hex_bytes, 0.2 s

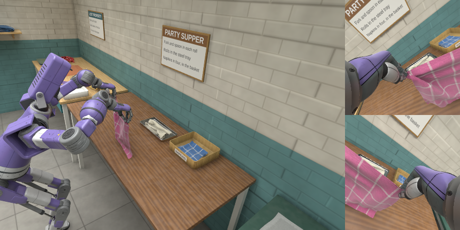R -232 637 1116, 18 98 10, 84 -20 50, 0, tips 12 41 125, 19 50 125, 4 53 127, -12 47 121. L -371 612 1361, 20 97 14, -80 24 -55, 0, tips 15 -48 123, 22 -54 127, 3 -46 125, -13 -47 121. Base. Camera 937, 3 46 89, 100 -7 0

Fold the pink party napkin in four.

800800800800800800FFB800800800800800800800800800800800800800800800800800800FFF800800800800800800800800800800800800800800800
